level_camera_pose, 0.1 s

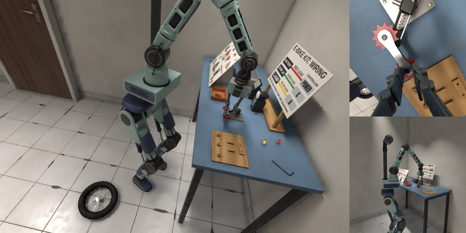R 346 557 696, 0 100 -1, 89 0 -45, 20. Base. Camera 662, 7 66 75, 99 -11 0
R587639424500600499589500455020 B500500500

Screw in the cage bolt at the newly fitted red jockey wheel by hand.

R587639424500600499600500504020
